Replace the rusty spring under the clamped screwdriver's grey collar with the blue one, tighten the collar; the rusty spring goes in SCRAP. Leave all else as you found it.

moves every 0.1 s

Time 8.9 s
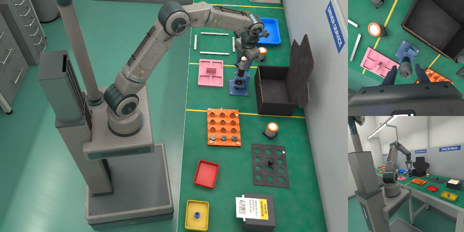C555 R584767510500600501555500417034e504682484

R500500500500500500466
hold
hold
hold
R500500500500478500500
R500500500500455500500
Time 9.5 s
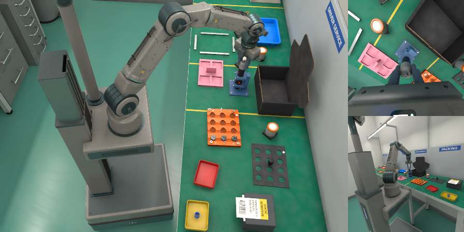C555 R584767510500600500564500423030e504682483

R500500500500444500500
R500500500500444500500
R500500500501444500500
R500500500501444500500
R500500500500444500500
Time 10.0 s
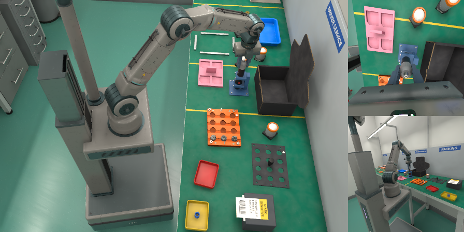C555 R584767510500600500599500514029e507682477

R500500500501444500500
R500500500501444500500
R500500500501444500500
R500500500501444500500
R500500500501444500500
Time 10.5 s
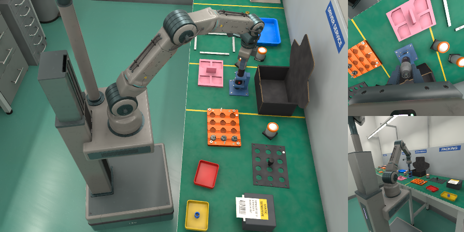C555 R584766510500600500540500592029e509682471

R500500500501444500500
R500500500501444500500
R500500501501444500500
R500500501501444500500
R500500501501444500500
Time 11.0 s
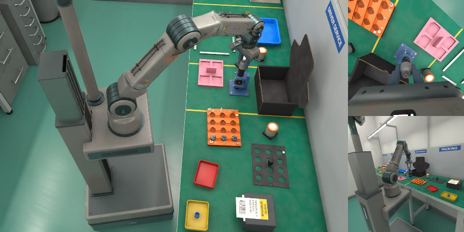C555 R584766509500600500435500576029e512683465

R500500501501444500500e509504485
R500500501501444500500
R500500501501444500500
R499500501501444501500
R499500501501444501500
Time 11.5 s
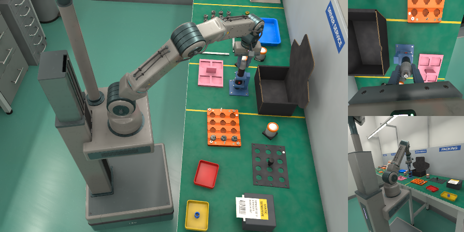C555 R584766509501600500401501485029e516685458

R499500501501444501500
R499500501501444501500
R499500501501444501500
R499499501501444501500
R498499501501444501500
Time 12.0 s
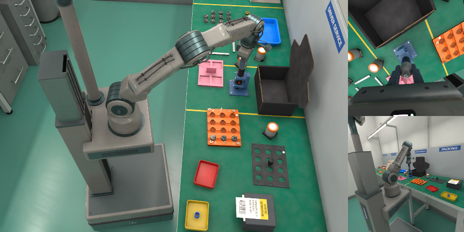C555 R584766509501600500452500412029e520688452

R498498501501444501500
R498498501501444501500e510512486
R498497501501445501500
R498497501501453501500
R498497501501464501500
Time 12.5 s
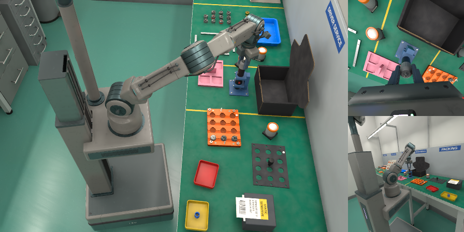C555 R584766509501600500545500411029e524693446

R498497501501479501500
hold
hold
hold
R498498501501501501512
R498500501501504501500
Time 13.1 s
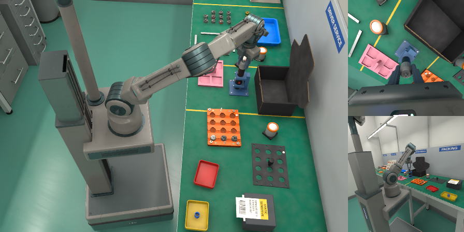C555 R584766510500600500561500421040e525694445

R499500500500523501500
R500502499500544501500
R500500500499555500500
R500500500499557500500
R500500500499557500500
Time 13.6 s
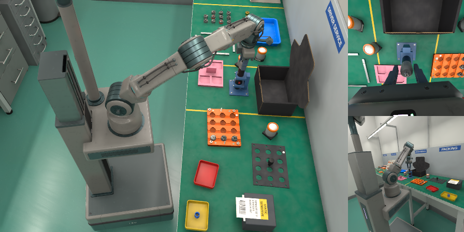C555 R584766510500600500492500400041e522690450

R500500499500557500500e493492509
R500499500500556500500
R500500499500556501500
R500500500499557501500
R500500500499557500500
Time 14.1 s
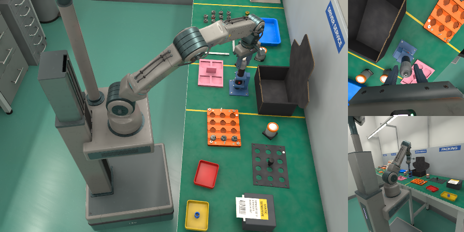C555 R584766509500600501411500455041e518686456

R500500500499556500500
R500499500500556500500
R500500500500557500500
R500500500499557500500
R500500500499556501500
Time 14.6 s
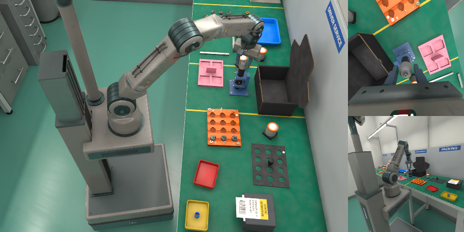C555 R584766510500600500416500554041e513683463

R500500500500556501500
R500500499500557500500
R500499500499557500500e495498509
R500500500499556500500
R500501499500556500500
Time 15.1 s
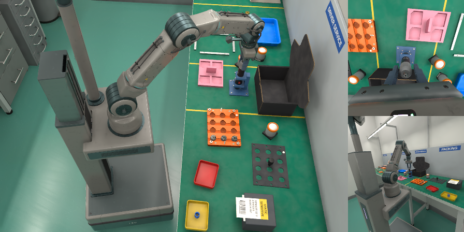C555 R584766510500600500502500600041e511682468

R499500500500557500500
R499499500499557500500
R501500500499556500500
R500500500500556500500
R500500499500557500500
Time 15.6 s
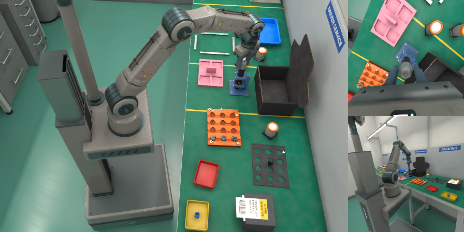C555 R584766510500600500587500550041e507681475

R500499500500557500500
R500500500500556500500
R500500500500556500500
R500500499499557500500
R500500500499555500500
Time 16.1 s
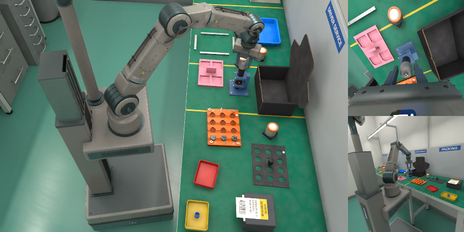C555 R584766510500600501592500460041e505682481

R500500500500547500500
R500500500500537500500
R500500499500521500500
hold
hold
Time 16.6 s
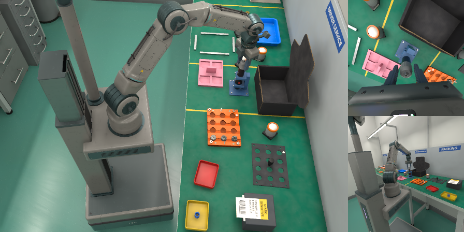C555 R584766510500600500549500413041e503683485

R500499500500500500460
R500499500500500500460
R500500500500500500470
hold
R500500500500496500500
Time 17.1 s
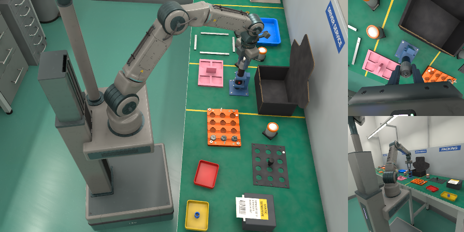C555 R584766509500600500549500413030e503683485

R500500500500477500500e504499491
R500500500500456500500
R500500500501445500500
R500500500501444500500
R500500500500444500500
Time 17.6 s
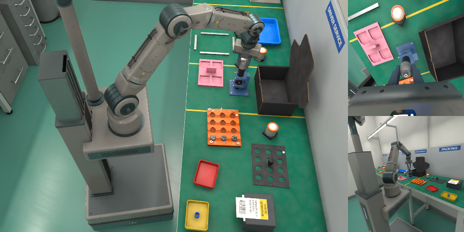C555 R584766509500600500597500477030e505682479

R500500500501443500500
R500500500501443500500
R500500500501443500500
R499500500501444500500
R499500500500444500500
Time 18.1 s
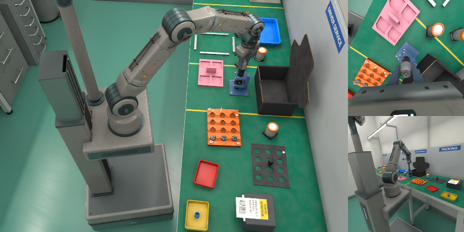C555 R584766509500600500570500572030e508681473

R499500500500443500500
R499500500501443501500
R499500500501443501500
R499500500501444500500
R499500500501444500500
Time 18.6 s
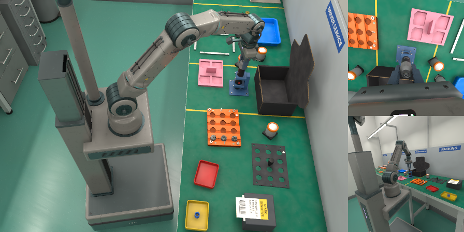C555 R584766509500600500474500597030e511682468

R499500500501443500500
R499500500501443500500
R499500500501443500500
R499500499501444500500
R499500499501444501500e509505484
